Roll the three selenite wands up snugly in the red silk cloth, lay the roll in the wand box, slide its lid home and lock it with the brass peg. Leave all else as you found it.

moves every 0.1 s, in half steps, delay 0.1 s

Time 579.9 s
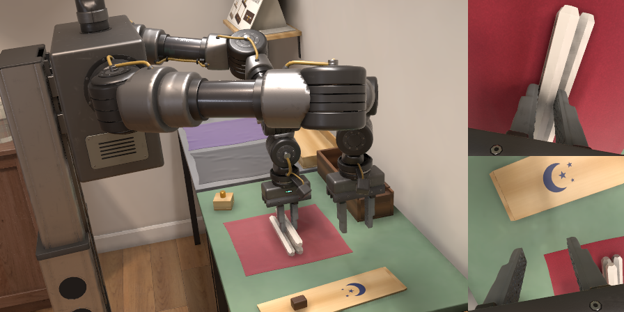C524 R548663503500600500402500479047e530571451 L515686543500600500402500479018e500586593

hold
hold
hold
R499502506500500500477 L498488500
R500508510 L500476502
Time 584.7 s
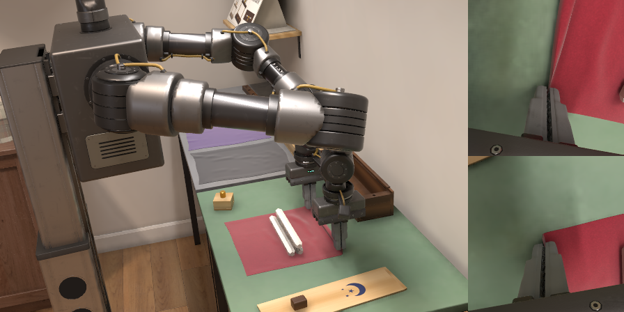C524 R540685522500600500402500479002e534586469 L529685573500600500402500479001e501583618

R420452481 L422452485e501460520
R415468480 L416466484e501478516
R415486480e498494490 L418484484e502496510
R424500483 L424500485
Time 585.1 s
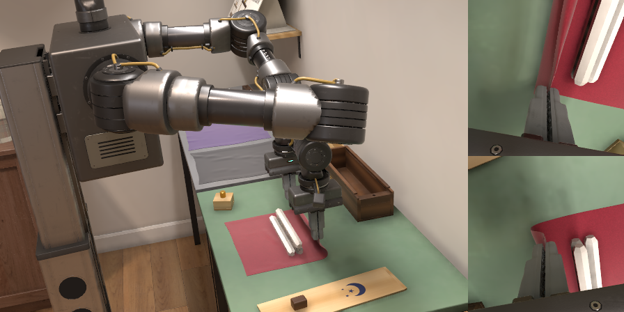C524 R525677519501600500402501479002e533583465 L515677570500600500402500479001e501577621

R431510486 L433510487
R443516487 L443516489
R454516492 L456516491
R466516494 L466516492
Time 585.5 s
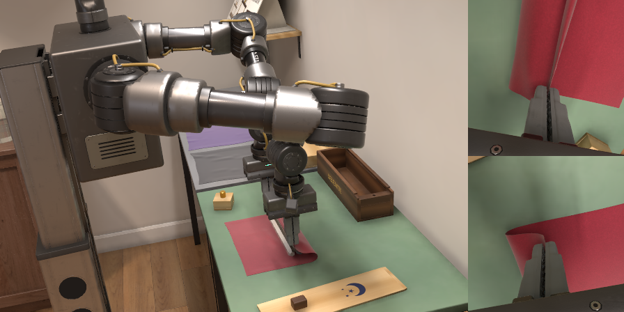C524 R513679516500600500402500479002e533586465 L503679567500600500402500479001e501580620

R473516495500500500523 L473514495502500500523
R483510497 L485510496
L494504499500500500500
R498500500
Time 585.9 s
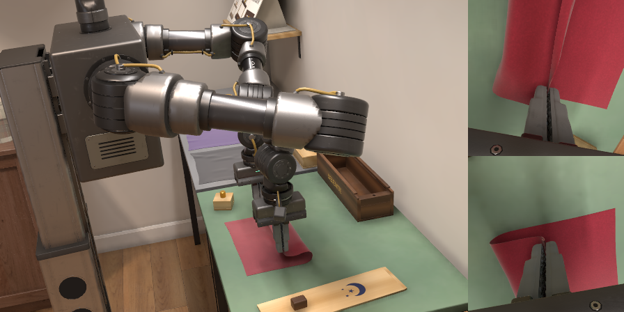C524 R508681515500600500402500479017e533589466 L498681566500600501402500479001e501583619

hold
hold
hold
hold
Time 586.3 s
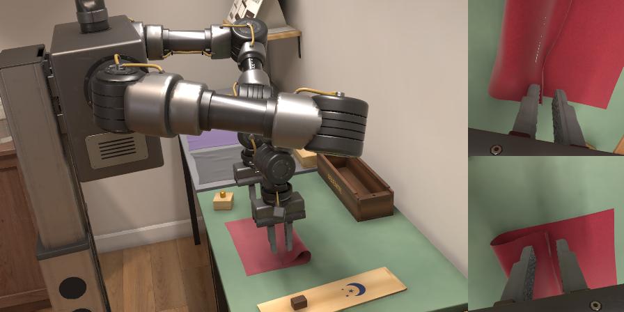C524 R508681516500600500402500479025e533589466 L498681566500600500402500479024e501583619

hold
hold
R491498497e501494506 L489500498
R477498496e506486511 L475498496
R454496492e508484525 L450496490
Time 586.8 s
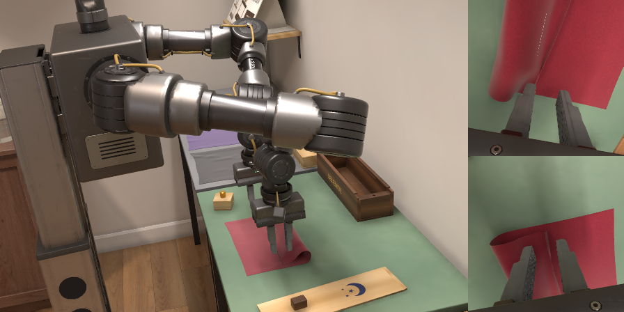C524 R507681515500600500402500479025e533588467 L497681566500600500402500479024e501583619

R433494487e508494535 L431494486
R420492485 L418494482
R422490485e506508556 L420492483
R441494488e507500554 L439494486
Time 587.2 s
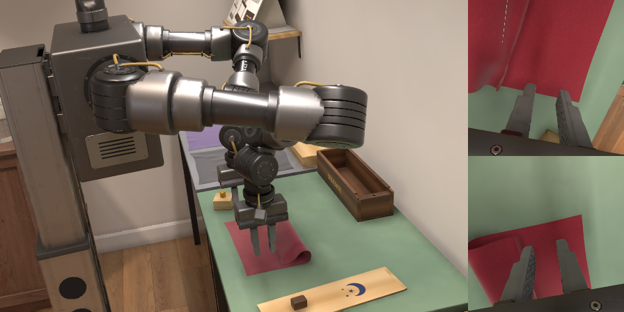C524 R494680513500600500402500479025e535588475 L484680563500600500402500479024e501584614

R460496491e508490545 L460496493
L481500497
R494498499 L494500499
R498500500
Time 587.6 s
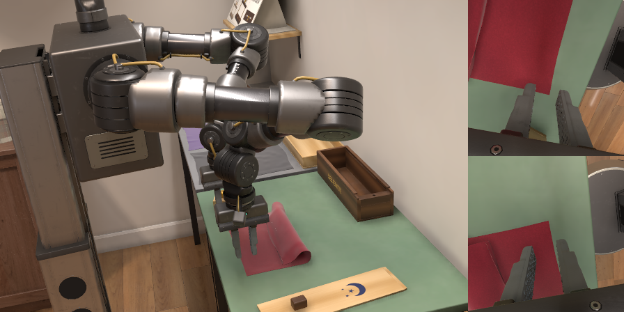C524 R488679511500600500402500479025e535587481 L477680562500600500402500479024e501585611

hold
hold
hold
R502516502 L500514500
R504532501 L500532500
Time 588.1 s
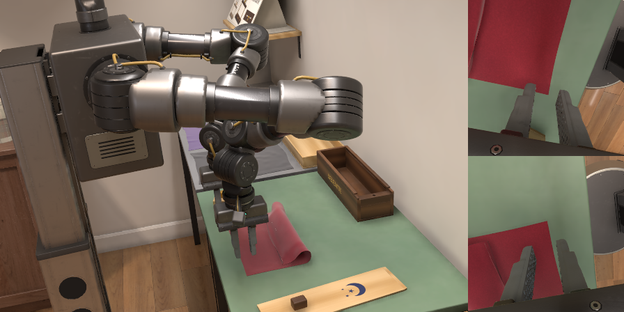C524 R487679511500600500402500479025e535587481 L477679562500600500402500479024e501585611

R504548499 L500548500
R502550500 L502552500
R500542500 L500542500
R500528500 L500528500
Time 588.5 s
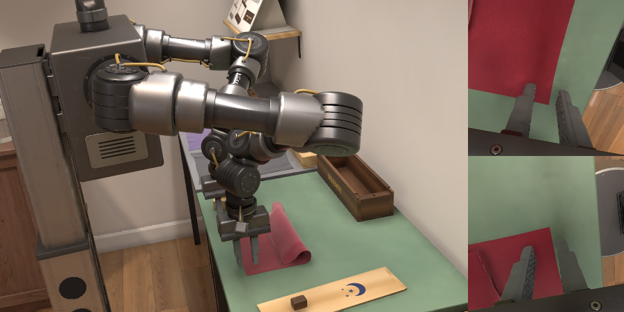C524 R488688511500600500402500479025e533596477 L477688562500600500402500479024e500593611

R500512500
R500504500500500500493 L500506500500500500493
R502504500 L502506502
R506504501500500502487 L506506501500500502487e502496500
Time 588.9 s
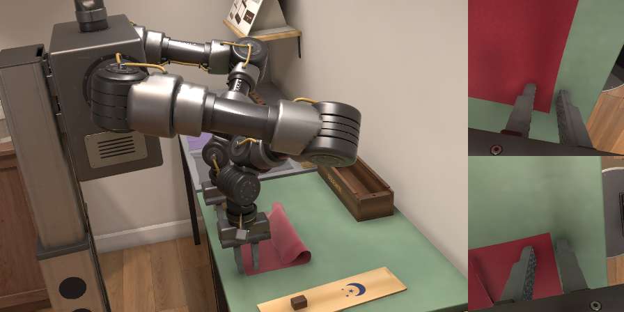C524 R488690512501600500402501479025e533597477 L477690562501600500402501479023e500594611

R506504501 L506506501
R506504501500500502496 L506506501500500502496
R509504503500500500500 L509506503
R508504501500500500495 L509506503500500500495
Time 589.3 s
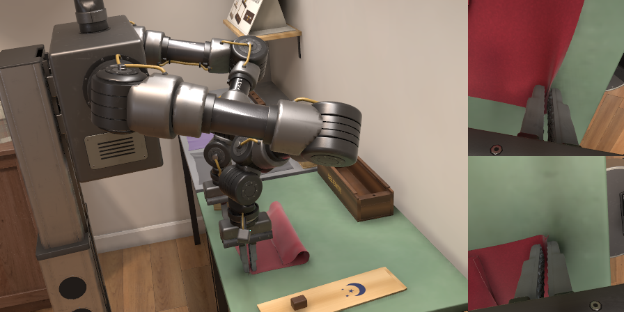C524 R489690512500600500402500479006e533597476 L478690562500600500402500479005e500593611

R510504500 L511506504
R508504501
L507506503
hold
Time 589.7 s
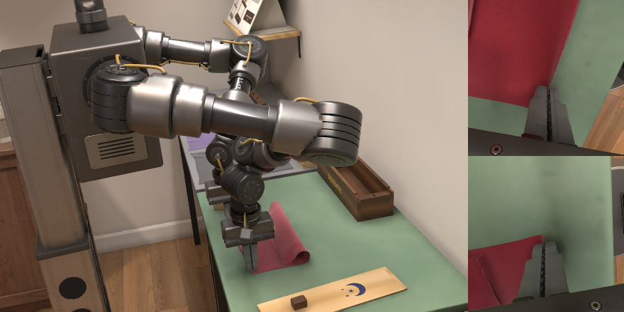C524 R490690512500600500402500479002e533596475 L479690562500600500402500479001e500593612

hold
hold
R508494501 L509496503
R514482502 L515484504
R527466505 L528466507
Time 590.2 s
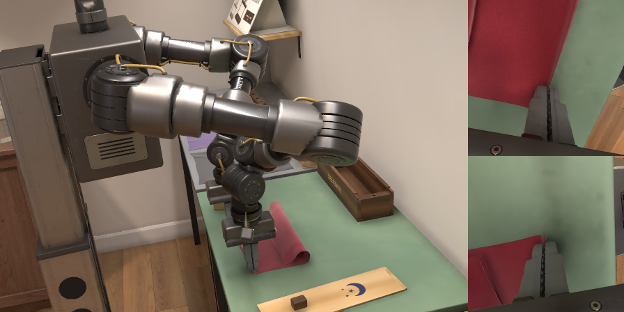C524 R492689512500600500402500479002e533595474 L481689563500600500402500479001e500592612

R538454508 L538452510
R555448511 L557448515
R569452512e504432475 L570454516
R580464517 L580464519
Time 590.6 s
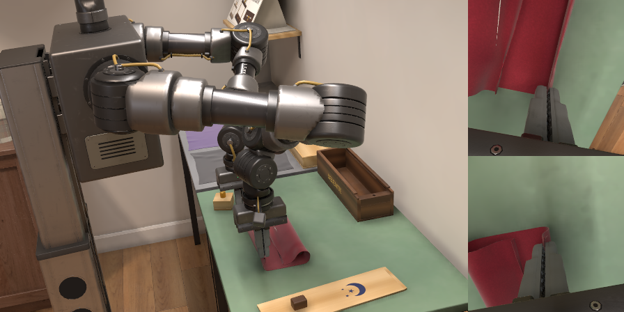C524 R501680514500600500402500479002e535584471 L490680565500600500402500479001e501583617

R582476516 L582476518
R578490517 L578490519
R574500516 L572500516e499488508
R567508513 L567508515e500496502
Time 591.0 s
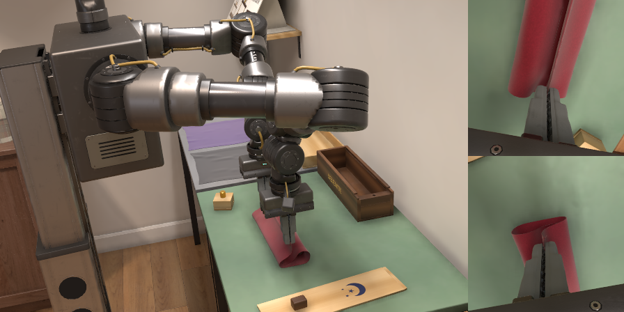C524 R517677517500600500402500479002e534578467 L506677568500600500402500479001e501579621

R557510511 L559510512e498498502
R546512510 L551514512e500506498
R540512509 L540512509
R532516507 L530516507
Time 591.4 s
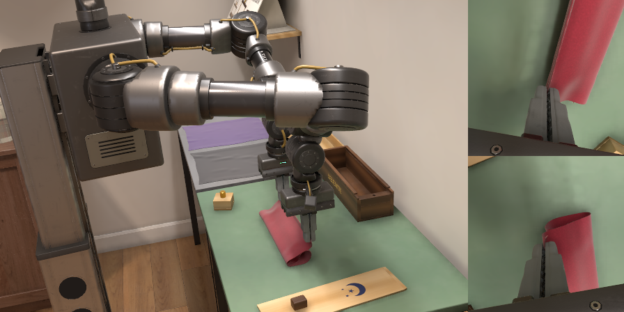C524 R526679519500600500402500479002e534579468 L516679570500600500402500479001e501579620

R525510504500500500523 L523510506500500500523
R514506502 L515508504
hold
hold
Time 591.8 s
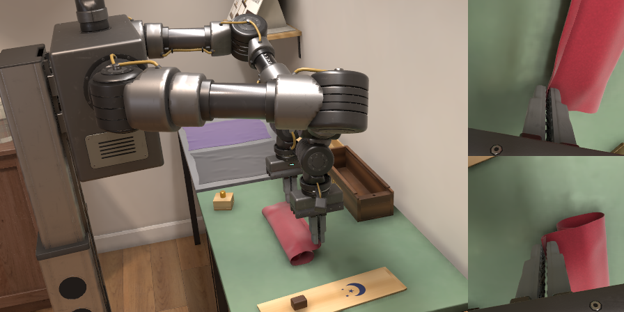C524 R530681520499600500402500479019e534579468 L519681571500600500402500479017e501580620

hold
hold
hold
hold
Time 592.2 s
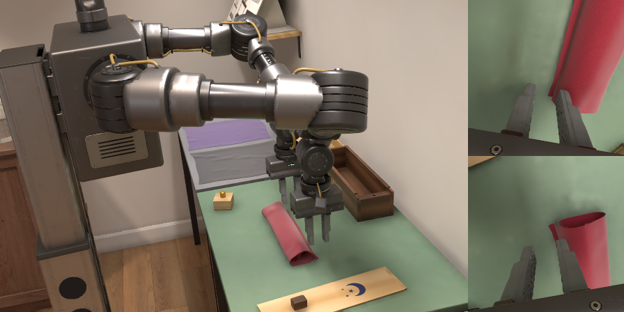C524 R530681520500600500402500479025e534579468 L519681571500600500402500479024e501580620

hold
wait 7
R492492499500500500540 L492490499500500500540
R483484497500500500540 L483482497500500500540
R475478494500500500540 L475478496500500500540
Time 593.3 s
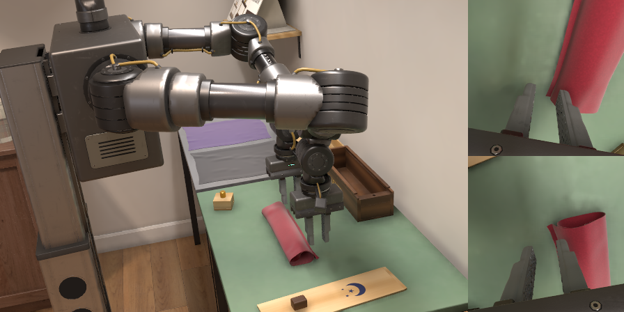C524 R529680520500600500402500479027e534579468 L518680571500600500402500479025e501579620

R470482493500500500540 L469482495500500500540
R470488491500500500540 L469490495500500500540
R470496493500500500533 L469496495500500500534
R472500493 L471500495
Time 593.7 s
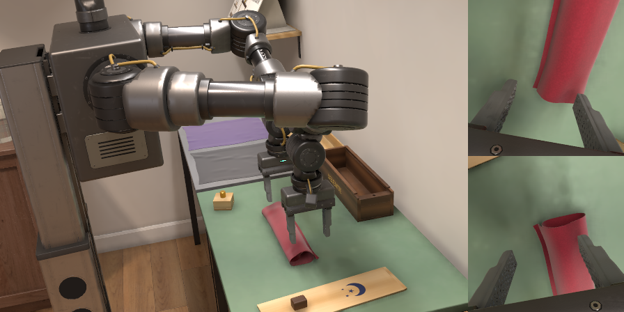C524 R524677518500600500402500479085e534578466 L513677570500600500402500479064e501578622

R472506493e500502502 L471504497
R479520494 L477520498
R486538498 L486538498
R494552499 L494550499e498534490
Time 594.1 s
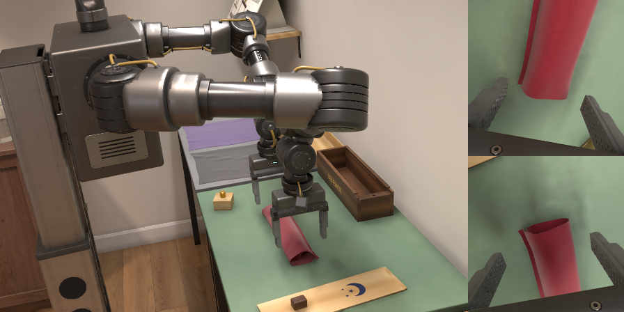C524 R519679517500600500402500479096e534580467 L508679569500600500402500479095e501581621

R498554498 L498554500e498536488
R500544500 L500544498e497530494
R500530500 L500532498e497524496
R500514500 L500516500e499508496
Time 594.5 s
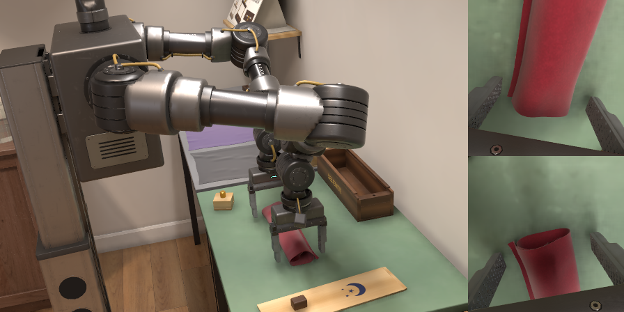C524 R518689517499600500402500479096e534587468 L508689569500600500402500479095e501587620

Le500504498
R500500500
R500500500500500500460 L500498500500500500460
R500500500500500500460 L500500500500500500460
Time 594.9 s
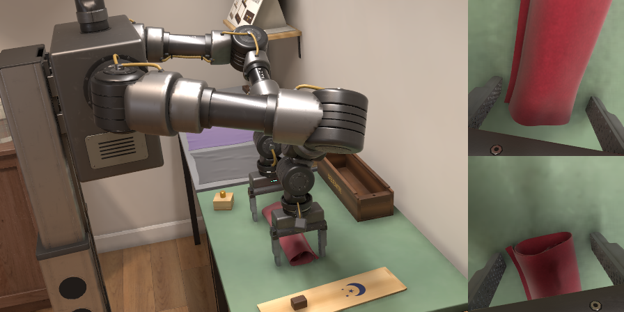C524 R518690517500600500402500479096e534588468 L508690569500600500402500479095e501588620

R498500500500500500460 L498500500500500500460
R498500500500500500460
R500500500500500500460 L500498500500500500460
R500500500500500500460 L500498500500500500460
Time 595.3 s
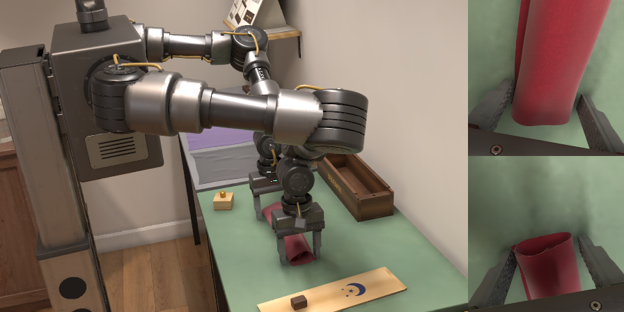C524 R518690517500600500402500479057e533588468 L507690569500600500402500479058e500588620

R500500500500500500490 L500500500500500500490
R500500500500500500490 L500500500500500500490
R500500500500500500490 L500500500500500500490
R500500500500500500490 L500500500500500500490
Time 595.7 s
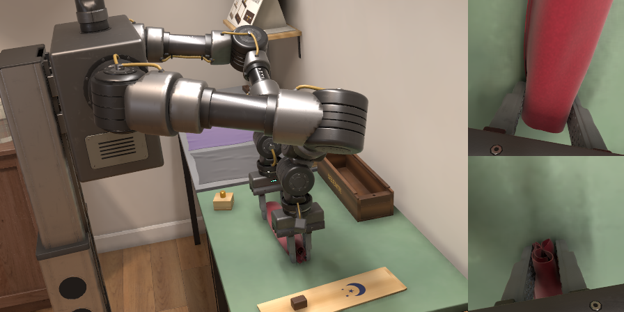C524 R518690517500600500402500479027e533588467 L507690569500600500402500479043e500588620

R500500500500500500490 L500500500500500500490
R500498500500500498492 L500500500500500500490
R500498500500500500491 L500500500500500500490
R498500502500500500492 L500500500500500500492
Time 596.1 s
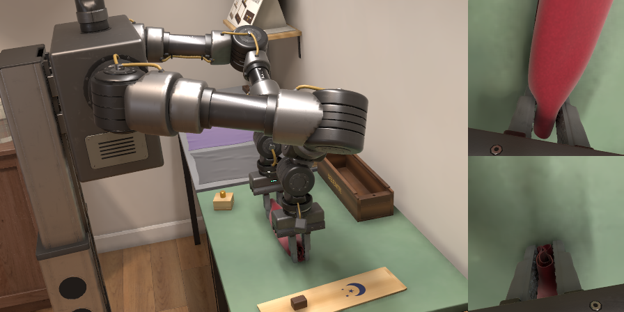C524 R518690517500600500402500479010e534588468 L508690569500600500402500479017e501588620

R500500500500500500495 L498500500500500500492
L498500500500500500492
R500500500
hold
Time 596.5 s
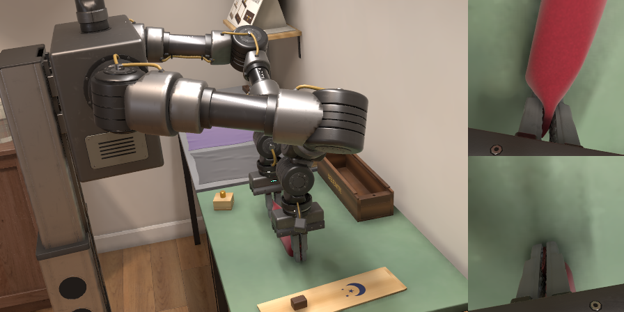C524 R518690517500600500402500479004e534588468 L507690569500600500402500479008e500588620

hold
hold
hold
hold
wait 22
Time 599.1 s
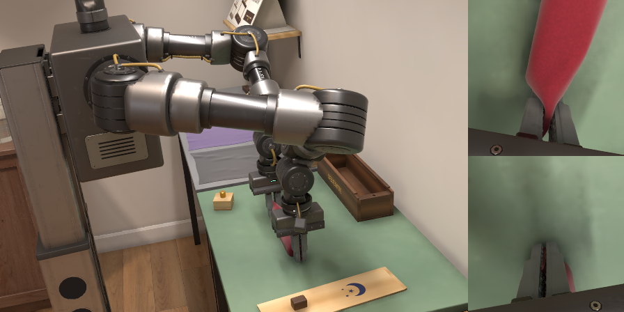C524 R518690517500600500402500479004e534588468 L507690569500600500402500479007e500588620

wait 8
R500488500 L500488500
R500474502 L502474502
R510456510 L510456510
R522444521 L520444521
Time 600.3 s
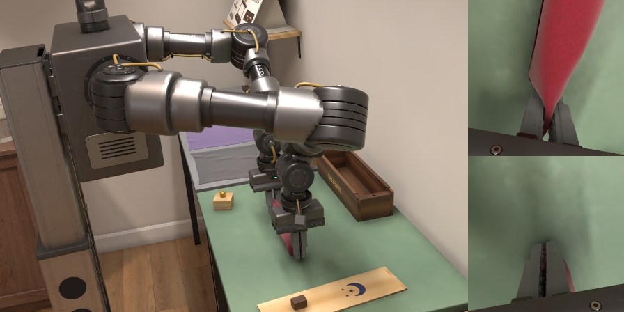C524 R519686518500600500402500479004e534585468 L508686570500600500402500479007e501585621

R535432537 L537434536
R547430549e509442539 L547430549
R557434559 L557434557
R562444564 L562444564500500500495e491450544
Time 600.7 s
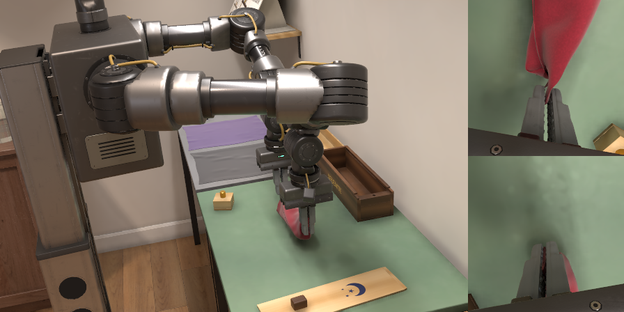C524 R527673526500600500402500479004e535574474 L516673578500600500402500479005e500574628

R567458570 L569460569e491462540
R569472571500502498500 L573474571500502498500e491468532
R559486561 L561488561e494484521
R534494535 L535496537
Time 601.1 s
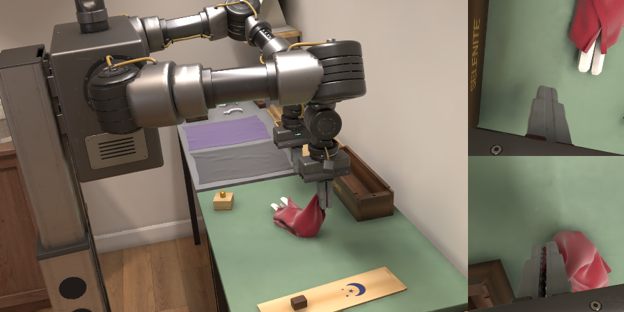C524 R540667539500600500402500480004e536570485 L530667591500600500402500480000e499568635

hold
hold
hold
hold
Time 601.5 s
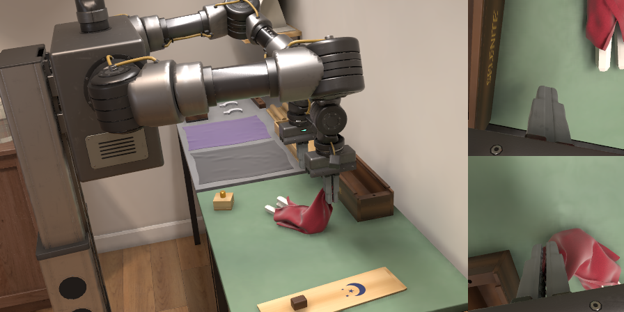C524 R541667540501600500402501480004e536570487 L531667592501600500402501480000e498568636

R500500502
hold
R501502492500498500500
R503508479500496500500
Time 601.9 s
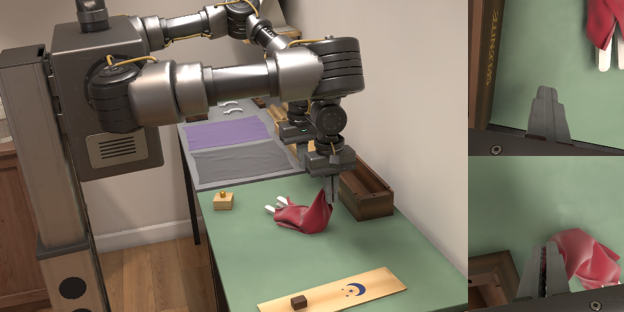C524 R541667540501600500402501479004e536570486 L531667593501600500402501480000e498568636

R506518462500490500500
R508526450500486500500
R508532442500484502500
R506538442500484502500
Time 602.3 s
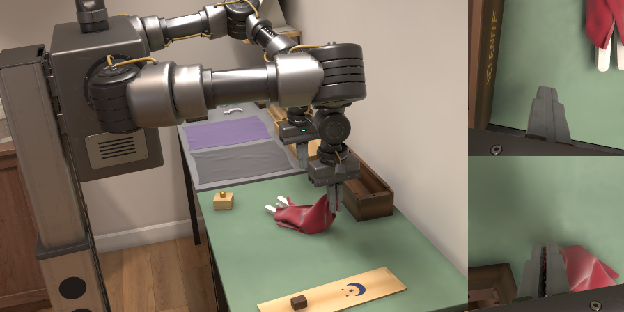C524 R543671532500600500404500472004e536572479 L531667593501600500402501480000e498568636

R505542446500486500500
R502544453500488500500
R499546458500488500500
R500544464500490500500
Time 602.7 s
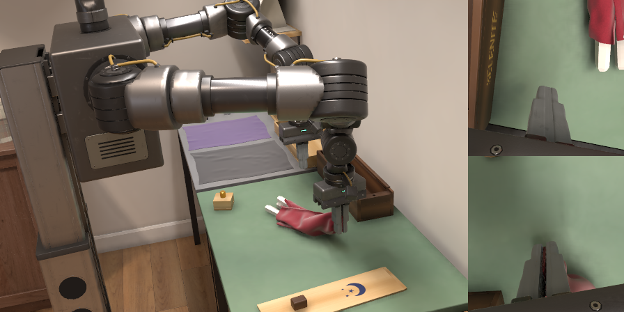C524 R544680522500600500407500463004e535577472 L531667592501600500402501480000e498568636

R499542472500492500500e498518486
R499536480e497516492
R498528488
R499524492500500498536
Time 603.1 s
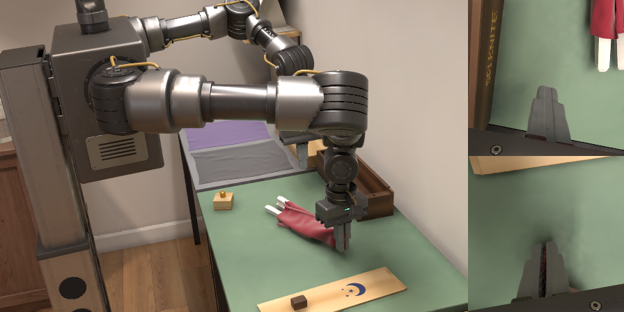C524 R543687518499600500408500460004e534581469 L531667593501600500402501480000e498567636

R497520494
hold
hold
hold
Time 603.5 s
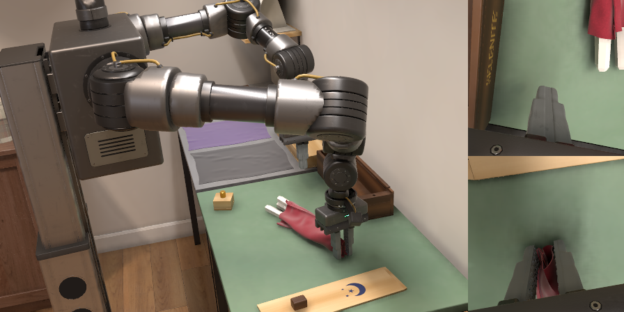C524 R543689517500600500408500460034e534583469 L531667592501600500402501480000e499568635

hold
hold
R500494500
R502484500
R502464498
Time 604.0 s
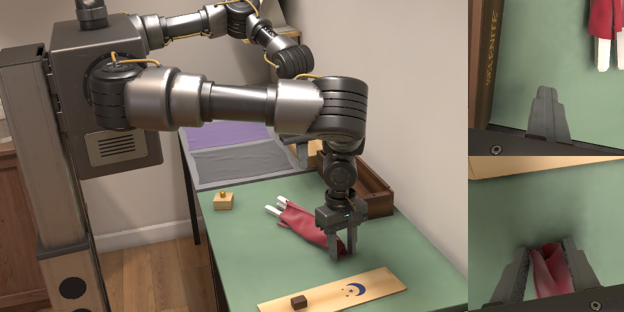C524 R543689517500600500408500460040e534582469 L531667592501600500402501480000e499568635

R502448498
R499436496
R499432496
R499442496
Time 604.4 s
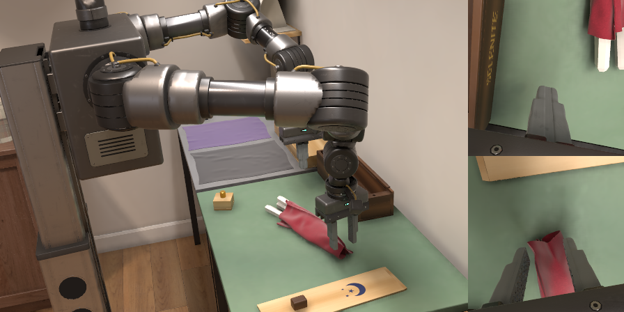C524 R543679516501600500408501460040e534575466 L531667592501600500402501480000e499568635

R502460498
R500480500
hold
R500498500
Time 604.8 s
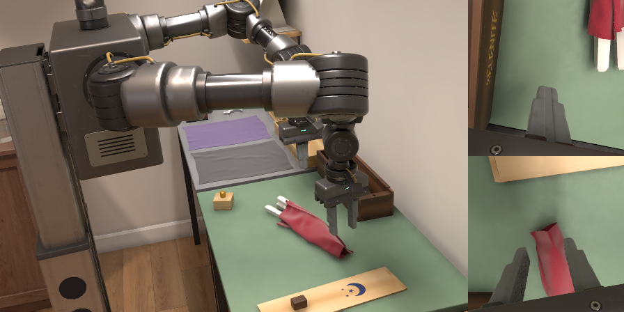C524 R543671516500600500408500460040e534571465 L531667592501600500402501480000e499568635

hold
hold
L490504491500494500540
L479510481500488500540
L457518465500478500540
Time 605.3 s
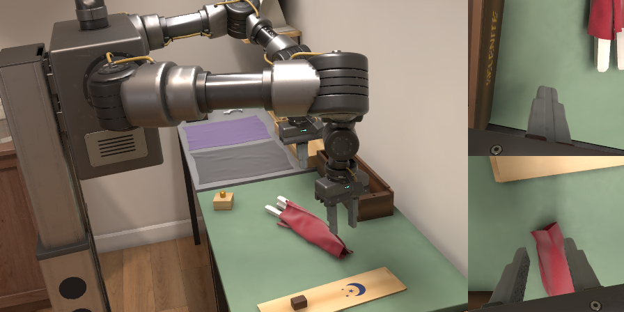C524 R544671516500600500408500460040e534571465 L530668592501600500403501478007e499569635

L441526451500470500540
L431530441500464502540
L433530442500464502540
L447524454500472500534
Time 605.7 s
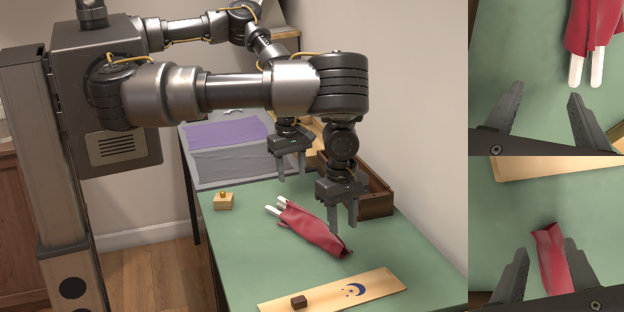C524 R543671516500600500408500460040e534571465 L519672582500600500409500458065e500575631

L462518470498480500500
L482508487
hold
hold
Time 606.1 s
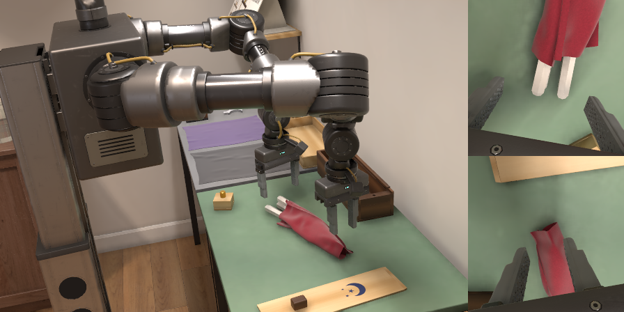C524 R544671516500600500408500460040e534571465 L512675577500600500415500448092e500579630

hold
L500508498e503498491
L500520498e502508489
L500538498502500500500
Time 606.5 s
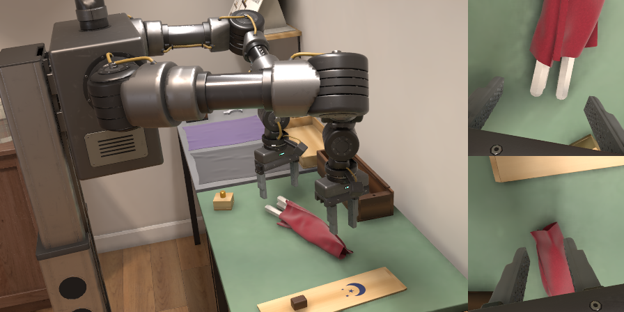C524 R543671516500600500408500460040e534571465 L512677577500600500414500448092e500579629

L500550498
L502550500500498500500
L500544500
L500532500
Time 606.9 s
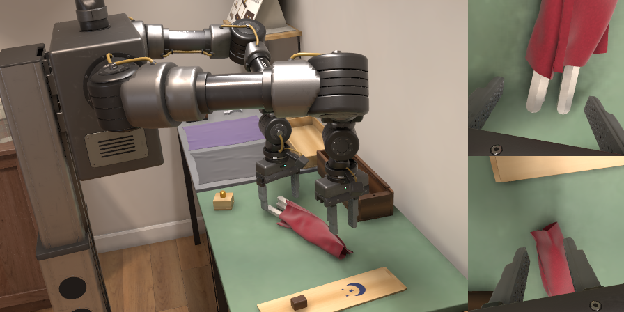C524 R544671516500600500408500460040e534571465 L513686576500600500415500447092e500586627

L500524498
L500512500
hold
hold
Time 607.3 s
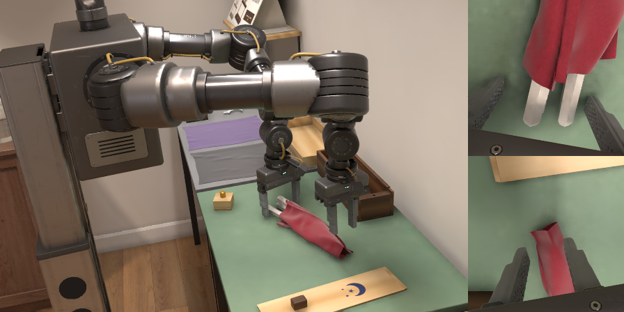C524 R544671516500600500408500460040e534571465 L512689576500600500415500447092e499588627

L500500500500500500460
L500500500500500500460
L500500500500500500460
L498500500500500500460
L498500500500500500466
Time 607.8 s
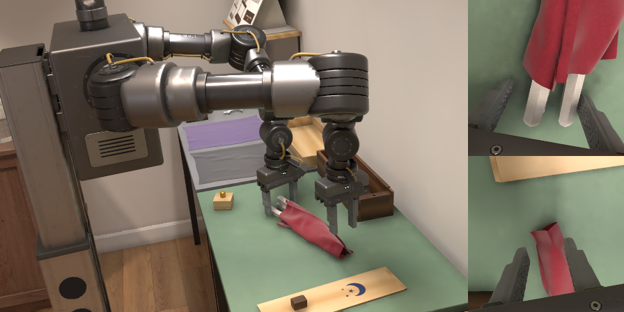C524 R544671516500600500408500460040e534571465 L513689576500600500415500447059e499588627

hold
hold
hold
hold
hold
